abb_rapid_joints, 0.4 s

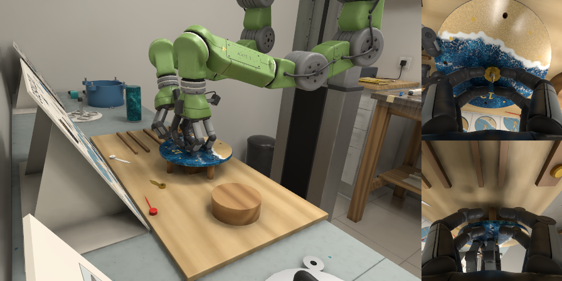R joints -11 -14 59 60 163 121 -25, 484 -17 57, 1 43 -90, -100 2 0, 23, tips 18 -20 131, 18 19 130, -18 20 131, -18 -19 131. L joints -15 -9 65 50 49 -134 -17, 500 83 63, 0 0 -100, -15 99 0, 21, tips 18 19 130, 18 -18 131, -18 -12 129, -18 11 128. Torso joints 715. Base. Camera 851 661 340, -54 -76 -35, -83 56 6
T_ROB_R: MoveAbsJ [-10.5,-14.2,58.9,59.6,163.3,121.2,-25.0], vmax, fine, tool0;
T_ROB_R: g_MoveTo 23.0;
T_ROB_R: Set_thumb [18.4,-19.5,131.1];
T_ROB_R: Set_index [18.4,19.5,130.4];
T_ROB_R: Set_middle [-18.4,19.9,130.9];
T_ROB_R: Set_ring [-18.4,-19.2,130.9];
T_ROB_L: MoveAbsJ [-15.2,-9.4,64.5,50.1,49.5,-133.6,-16.7], vmax, fine, tool0;
T_ROB_L: g_MoveTo 21.1;
T_ROB_L: Set_thumb [18.5,19.3,130.4];
T_ROB_L: Set_index [18.4,-17.8,130.8];
T_ROB_L: Set_middle [-18.4,-12.0,128.7];
T_ROB_L: Set_ring [-18.4,11.1,128.4];
Set_torso [715.1];
Set_base [0.0,0.0,0.0];

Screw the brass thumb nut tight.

T_ROB_R: MoveAbsJ [-10.6,-14.0,58.6,59.3,163.3,120.9,-25.0], vmax, fine, tool0;
T_ROB_R: g_MoveTo 23.1;
T_ROB_R: Set_thumb [18.4,-19.6,131.1];
T_ROB_R: Set_index [18.4,19.9,130.6];
T_ROB_R: Set_middle [-18.4,22.2,132.5];
T_ROB_R: Set_ring [-18.4,-21.0,131.9];
T_ROB_L: MoveAbsJ [-16.3,-7.2,60.4,53.3,50.8,-135.5,-43.5], vmax, fine, tool0;
T_ROB_L: g_MoveTo 6.1;
T_ROB_L: Set_thumb [18.4,14.6,128.5];
T_ROB_L: Set_index [18.4,-10.5,127.6];
T_ROB_L: Set_middle [-18.4,-10.2,127.5];
T_ROB_L: Set_ring [-18.4,9.7,127.3];
Set_base [-0.1,0.0,0.0];
